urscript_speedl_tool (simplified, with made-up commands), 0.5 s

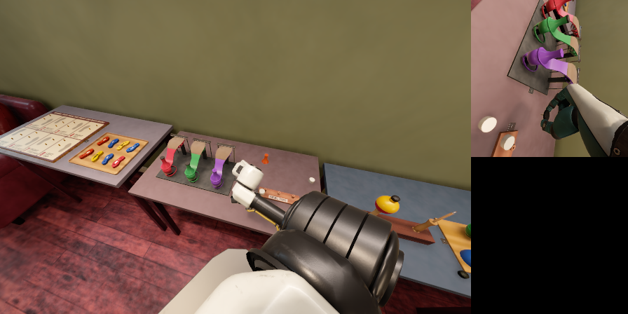R 53 626 462, 44 83 35, -72 9 68, 9, tips 15 30 124, 16 62 125, 7 45 62, -10 42 56, -22 42 51. Base. Head -44 46. Camera 758, 0 73 69, 100 0 0

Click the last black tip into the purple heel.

speedl(in_tool([0.042, 0.189, -0.165, -0.51, -0.10, -0.50]), a=5)
rq_move(255)
set_thumb([0.000, 0.000, 0.000])
set_index([0.000, 0.000, 0.000])
set_middle([0.000, 0.000, 0.000])
set_ring([0.000, 0.000, 0.000])
set_little([0.000, 0.000, 0.000])
set_base([0.000, 0.000, 0.000])
set_head([0.00, 0.00])
